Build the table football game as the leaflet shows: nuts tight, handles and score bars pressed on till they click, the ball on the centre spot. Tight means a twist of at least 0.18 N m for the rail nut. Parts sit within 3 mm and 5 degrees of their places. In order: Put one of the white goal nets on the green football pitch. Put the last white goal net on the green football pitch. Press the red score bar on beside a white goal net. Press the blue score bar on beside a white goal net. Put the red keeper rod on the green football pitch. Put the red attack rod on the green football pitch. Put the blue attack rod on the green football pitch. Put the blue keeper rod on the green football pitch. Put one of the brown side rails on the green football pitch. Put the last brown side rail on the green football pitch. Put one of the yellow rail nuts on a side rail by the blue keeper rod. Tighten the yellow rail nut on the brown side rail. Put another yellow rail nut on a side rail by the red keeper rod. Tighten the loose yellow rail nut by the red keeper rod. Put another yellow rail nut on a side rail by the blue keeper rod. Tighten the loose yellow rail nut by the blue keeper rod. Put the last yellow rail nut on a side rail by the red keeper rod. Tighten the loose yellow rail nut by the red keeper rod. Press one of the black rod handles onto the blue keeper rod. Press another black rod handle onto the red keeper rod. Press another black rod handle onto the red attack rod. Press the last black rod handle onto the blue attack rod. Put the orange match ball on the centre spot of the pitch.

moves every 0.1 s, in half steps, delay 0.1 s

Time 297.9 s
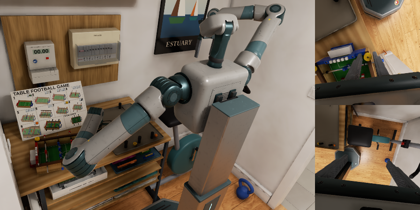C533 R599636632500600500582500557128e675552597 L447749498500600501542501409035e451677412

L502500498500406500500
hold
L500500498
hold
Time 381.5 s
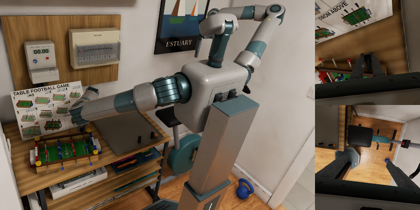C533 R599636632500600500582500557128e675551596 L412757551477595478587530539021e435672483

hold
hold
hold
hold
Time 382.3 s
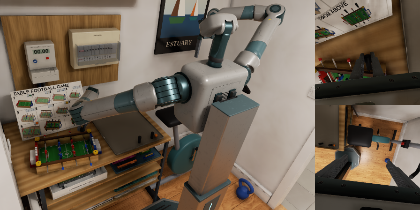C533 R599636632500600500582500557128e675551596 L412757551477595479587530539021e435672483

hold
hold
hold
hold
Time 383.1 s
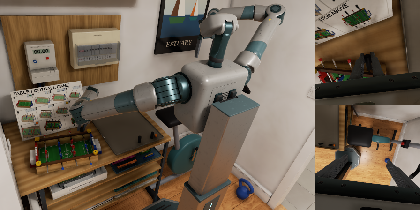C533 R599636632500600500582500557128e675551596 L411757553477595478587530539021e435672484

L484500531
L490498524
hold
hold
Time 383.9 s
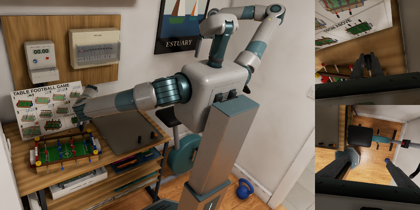C533 R599636632500600500582500557128e675551596 L409757558477595478587530539021e437672491

hold
hold
hold
hold
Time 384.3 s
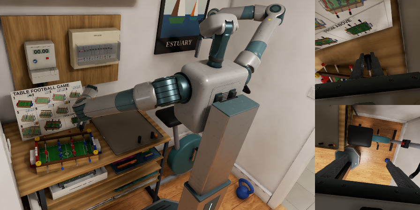C533 R599636632500600500582500557128e675551597 L409758558477595478587530539021e437672491

hold
hold
hold
hold
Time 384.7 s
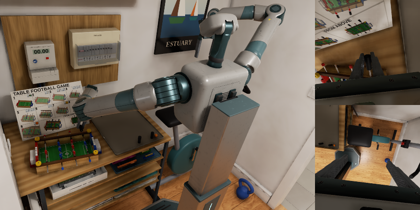C533 R599636632500600500582500557128e675551597 L409758558477595478587530539021e437672491

hold
hold
hold
hold
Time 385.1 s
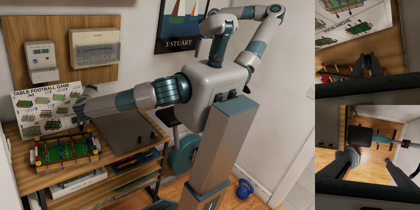C533 R599636632500600500582500557128e675551597 L409758558477595478587530539021e437672491

hold
hold
hold
hold
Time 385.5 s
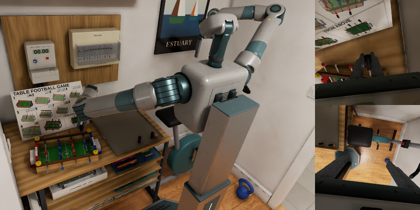C533 R599636632500600500582500557128e675551597 L409758558477595478587530539021e437672491

hold
hold
hold
hold
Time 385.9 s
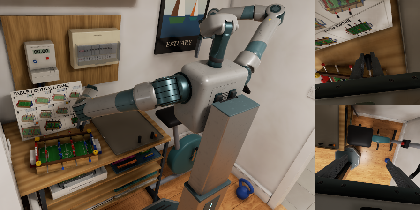C533 R599636632500600500582500557128e675551597 L409758558477595478587530539021e437672491

hold
hold
hold
hold
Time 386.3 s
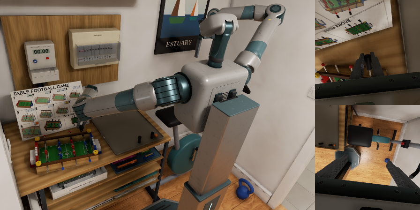C533 R599636632500600500582500557128e675551597 L409758558477595478587530539021e437672491

hold
hold
L501498494496500511500
L504498485491500522500
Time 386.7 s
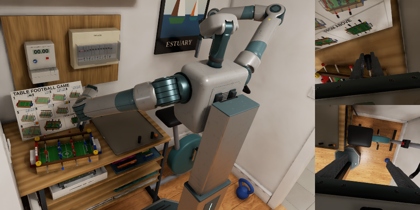C533 R599636632500600500582500557128e675551597 L409758558477595478587530539021e437672491

L507498479488500528500
L508498474486500528500
L505498481491500522500
hold
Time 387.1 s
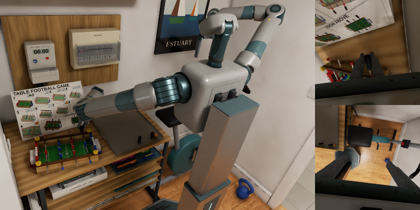C533 R599636632500600500582500557128e675551596 L409757555463589472582545536021e438673492

hold
L499500496500500500514
L499500496500500500513
hold
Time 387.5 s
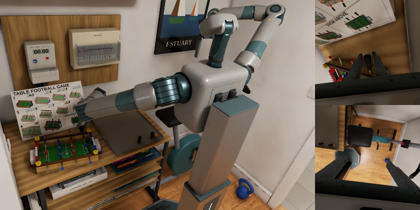C533 R599636632500600500582500557128e675551596 L409757554460587471580549536035e438674492

L502498498
hold
hold
hold
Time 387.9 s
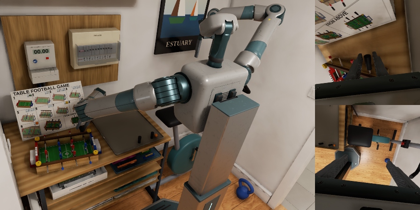C533 R599636632500600500582500557128e675551596 L410757554460587471580549536034e438674492

hold
L500498498
hold
hold
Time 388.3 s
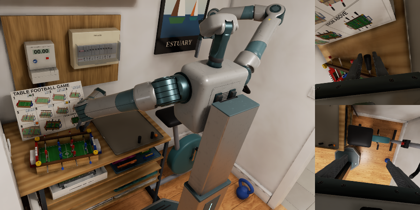C533 R599636632500600500582500557128e675551596 L410757554460587471580549535034e438674492

hold
hold
hold
hold
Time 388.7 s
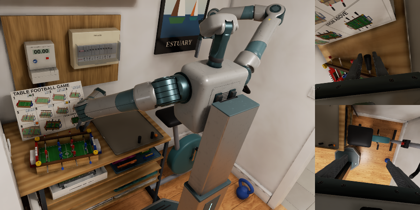C533 R599636632500600500582500557128e675551596 L409757554460587471580549536034e438674492

hold
hold
hold
hold
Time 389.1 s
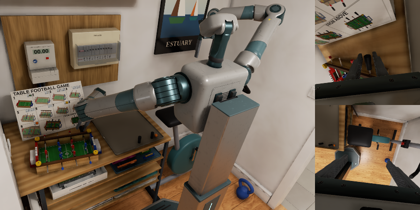C533 R599636632500600500582500557128e675551596 L409757554460587471580549536034e438674492

hold
hold
hold
hold
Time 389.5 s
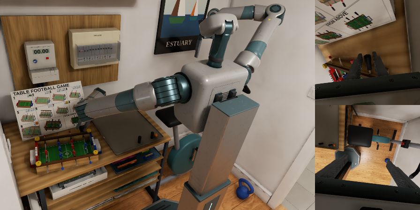C533 R599636632500600500582500557128e675551596 L409757554460587471580549536034e438674492

hold
hold
hold
hold
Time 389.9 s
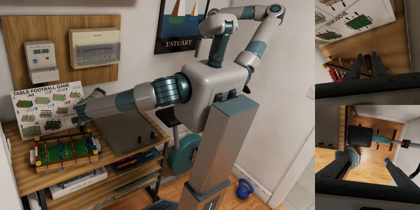C533 R599636632500600500582500557128e675551596 L409757554460587471580549536034e438674492

hold
hold
hold
hold
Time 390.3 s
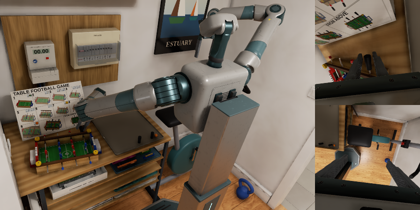C533 R599636632500600500582500557128e675551596 L409757554460587471580549536034e438674492

hold
hold
hold
hold
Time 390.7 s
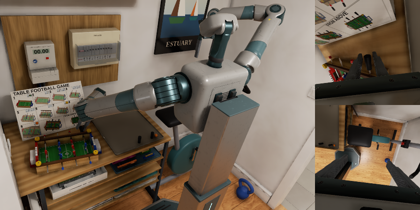C533 R599636632500600500582500557128e675551596 L409757554460587471580549536034e438674492

hold
hold
hold
hold
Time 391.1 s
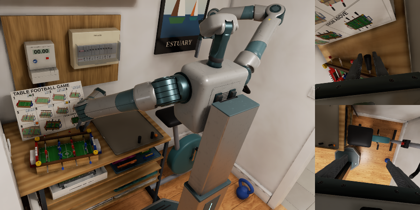C533 R599636632500600500582500557128e675551596 L409757554460587471580549536034e438674492

hold
hold
hold
hold
